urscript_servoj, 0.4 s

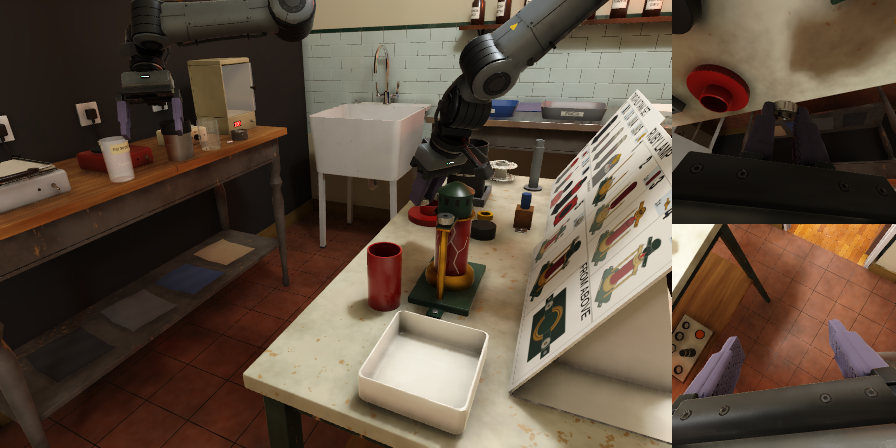R joints 29 -2 57 77 66 -101 22, 455 -474 251, 44 36 -82, 64 -77 0, 94. L joints 53 26 -117 87 -32 -7 21, 259 47 109, -22 -39 -90, 85 -52 2, 23. Torso joints 772. Base. Camera 1062 279 415, -80 -44 -40, -46 89 -4
servoj([0.5070, -0.0273, 0.9914, 1.3474, 1.1517, -1.7608, 0.3825]) # right
rq_move(0) # right
servoj([0.9255, 0.4520, -2.0373, 1.5264, -0.5604, -0.1242, 0.3674]) # left
rq_move(192) # left
set_torso([0.772])
set_base([0.000, 0.000, 0.0000])

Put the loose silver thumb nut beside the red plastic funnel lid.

servoj([0.5069, -0.0285, 0.9935, 1.3471, 1.1518, -1.7600, 0.3806]) # right
servoj([1.0252, 0.1729, -2.2003, 1.5072, -0.7974, -0.3676, 0.0246]) # left
rq_move(219) # left
set_base([0.000, 0.000, 0.0001])
